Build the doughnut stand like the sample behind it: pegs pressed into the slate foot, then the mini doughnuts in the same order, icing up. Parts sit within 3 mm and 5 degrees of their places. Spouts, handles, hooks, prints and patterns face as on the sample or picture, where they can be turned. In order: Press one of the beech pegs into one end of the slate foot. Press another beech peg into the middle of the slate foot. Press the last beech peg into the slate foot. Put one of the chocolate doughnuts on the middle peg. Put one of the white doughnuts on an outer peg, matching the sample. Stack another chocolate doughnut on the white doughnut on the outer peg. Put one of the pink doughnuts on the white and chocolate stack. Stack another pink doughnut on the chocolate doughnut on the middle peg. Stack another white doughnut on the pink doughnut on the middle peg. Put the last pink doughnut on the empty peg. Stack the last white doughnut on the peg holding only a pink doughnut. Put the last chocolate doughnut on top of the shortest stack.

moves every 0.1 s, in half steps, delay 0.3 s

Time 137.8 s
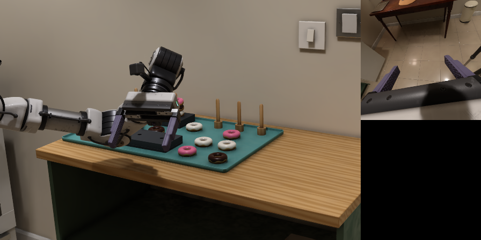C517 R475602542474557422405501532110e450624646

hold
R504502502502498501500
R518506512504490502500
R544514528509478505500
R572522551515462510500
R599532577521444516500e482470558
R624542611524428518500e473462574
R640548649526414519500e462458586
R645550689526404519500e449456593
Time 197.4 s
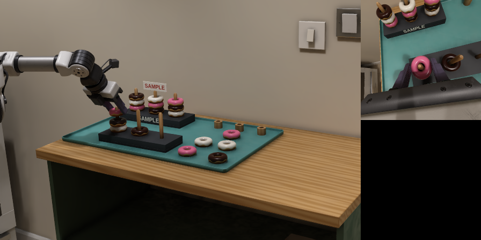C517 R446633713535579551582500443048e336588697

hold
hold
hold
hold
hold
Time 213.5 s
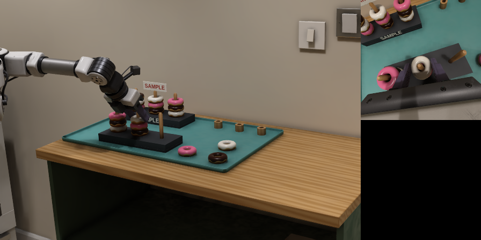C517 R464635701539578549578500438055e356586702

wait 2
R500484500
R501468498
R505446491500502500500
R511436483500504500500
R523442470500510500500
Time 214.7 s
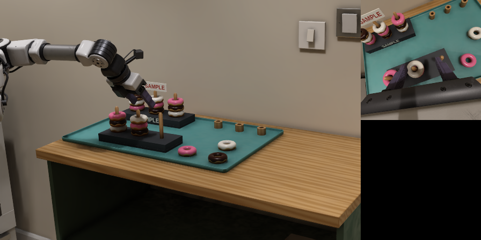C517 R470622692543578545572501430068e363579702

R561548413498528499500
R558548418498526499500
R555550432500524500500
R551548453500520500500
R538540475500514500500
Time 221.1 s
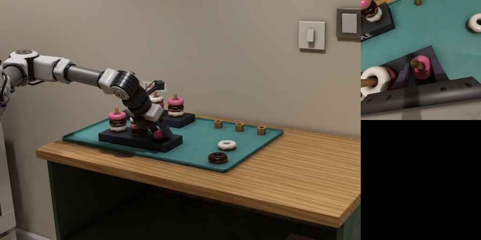C517 R481645690540580545574500433047e378589704

hold
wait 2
R500488500
R500470500
R498446499
R500430500
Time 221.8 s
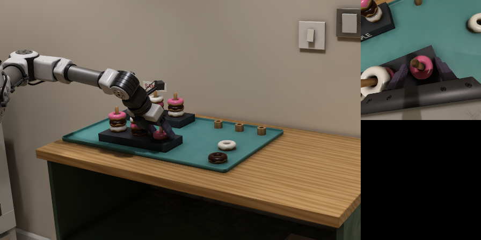C517 R482644690540580545574500433067e378589704

R506418497500502500500
R516416495500504500500
R530434487500508500500e520462493
R546460482501512498500
R565494474501518498500
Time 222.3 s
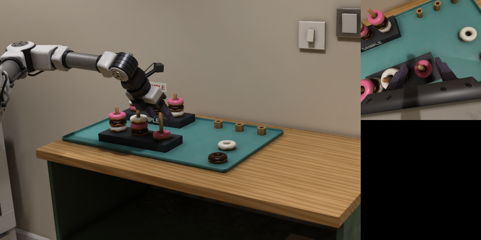C517 R483627689541580545574500432067e378580703

R578520470501522498500
R585542465501522498500
R588552464502522496500
R588556464502524496500
R585556465501524498500
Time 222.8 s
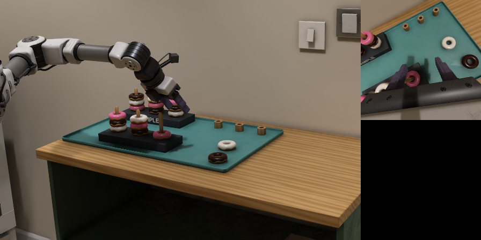C517 R499626683548579539563500422067e391580701

R576550469499522497500
R565542472499518497500
R547532480501512498500
R531520485501508498500
R515512494
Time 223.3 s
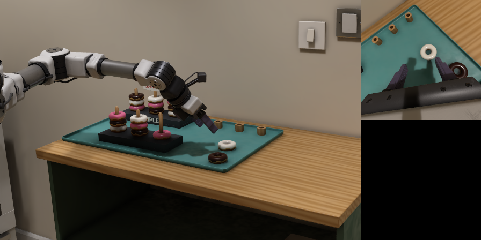C517 R519639675556578529547499412067e406589697

R505504498
hold
hold
R505506503
R514516508500502500497
R524528511
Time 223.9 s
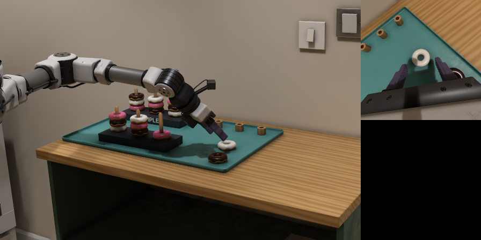C517 R523642673557577528544500410067e409591696

R529532514503500499500
R526532512
R520526509501500498497
R516520509
R513516505500500500497
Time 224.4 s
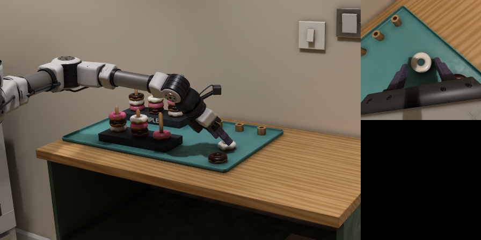C517 R529649676557577528543500410062e413595694

hold
R502502501500500500497
hold
R499500502500500500497
hold
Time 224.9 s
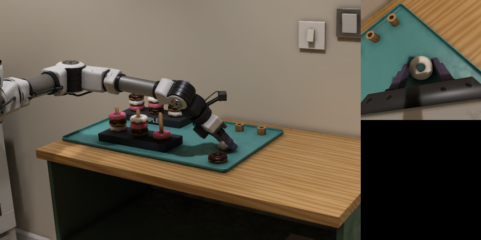C517 R531652676558577528543500410056e414597693

hold
hold
R500486500500500500497
R497470501500498500496
R486448504500496500508
R471436507500494500500
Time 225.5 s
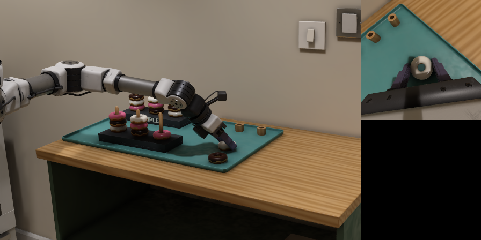C517 R531651677557577528543500410053e414596693

R444436515500488500508e458454518
R420444522500484500500
R404452525500480500500
R401454528499478502500
R398456528499478502500
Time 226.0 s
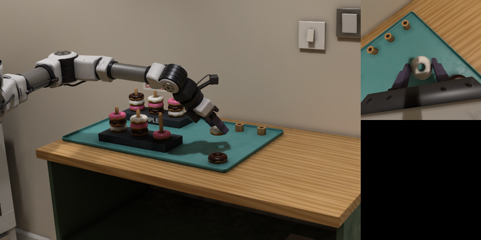C517 R518636680555577533552500414051e406587697

R398456528499478502500
R401458528500480500500
R407460524500480500500
R422468521500482500500
R439478517499484502508
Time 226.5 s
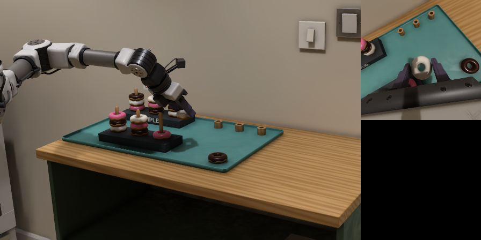C517 R496626686549577541565500424050e387580702

R462494511499488502500
R478508506500490500500
hold
hold
R500500500
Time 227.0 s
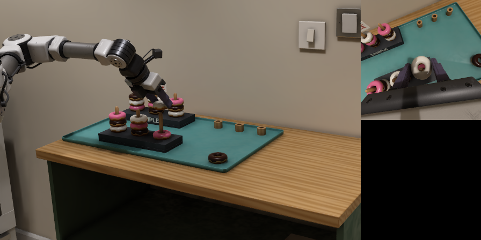C517 R482621690543577547574500432050e376577702

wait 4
R500512500
R502526501501500503500
R502544501
R502554501
R500560500
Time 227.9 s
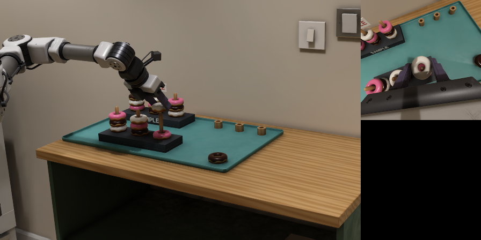C517 R482625690542577548574501433049e377578703

R498556499
R499544497
R501530498
R500516500
R499508502500500500519
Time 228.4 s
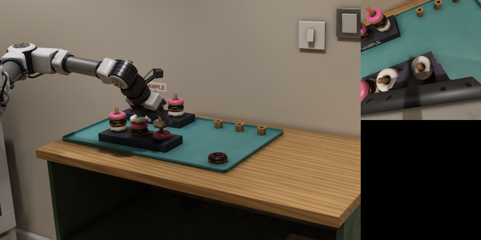C517 R482638690542577548574501433049e378585703

hold
hold
hold
hold
hold
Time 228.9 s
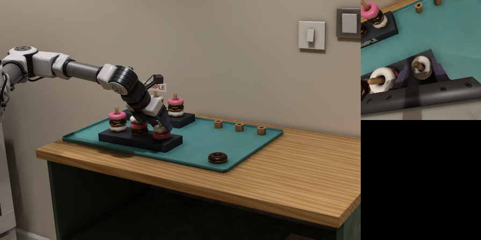C517 R482640690542577548574501433056e378586704

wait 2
R500486500
R501468498
R503444499
R505430496e501456494
R512426486500504500500
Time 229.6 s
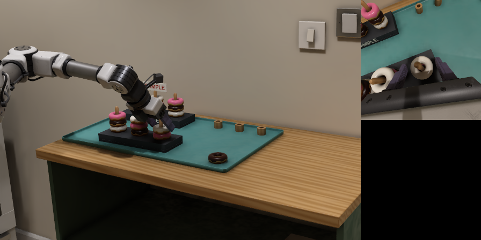C517 R482637690542577548574501433068e378585703

R523434471500508500500
R536460456500512500500
R548490442498514499500
R559518430498518499500
R563538423500520500500
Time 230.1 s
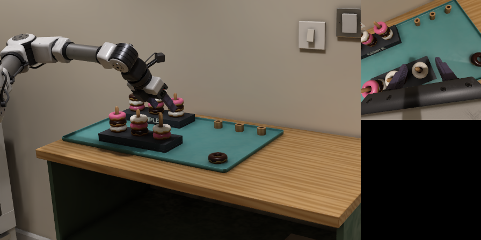C517 R486622685544577546571501430068e382576702

R565548419500522500500
R565552419499522502500
R564550421499520502500
R563548423498520499500
R554544429498518499500
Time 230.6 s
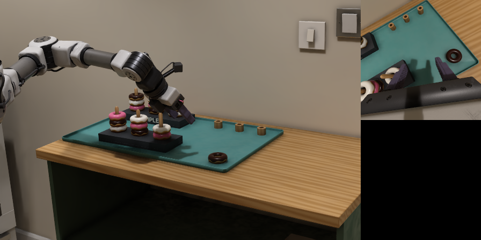C517 R502630666551578537558501419068e400580698

R546538441500516500500
R536526456500512500500
R523518470500508500500
R512508486498504499500
R503504495
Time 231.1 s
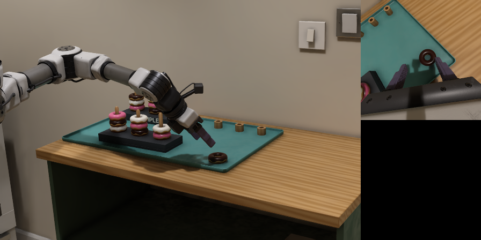C517 R515640650555578529546501411068e416586692

hold
hold
hold
R505508503
R511518508500500500497
R518530512
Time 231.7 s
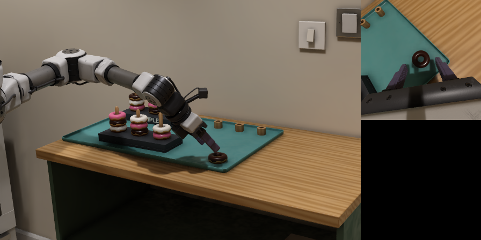C517 R516642648556578527544500410068e417588692

R522536514
R521534512502502501497
R520528509
R515520506501500498497
R512516507
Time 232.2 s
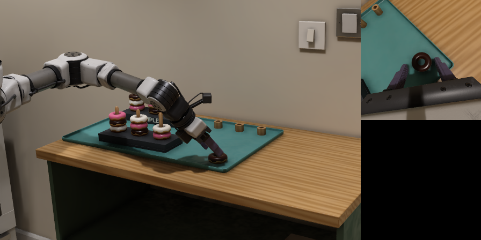C517 R520648650556578527544500410063e419592691

R505508503500500500497
hold
R500500500500500500497
hold
hold
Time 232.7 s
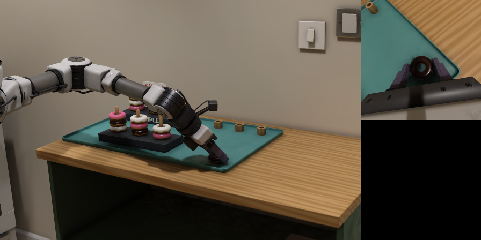C517 R523652651556578528544501410057e420593690

R500484500500500500497
R499466502
R490440510500498500500e488460505
R478428520500494500500
R457426541500488500497
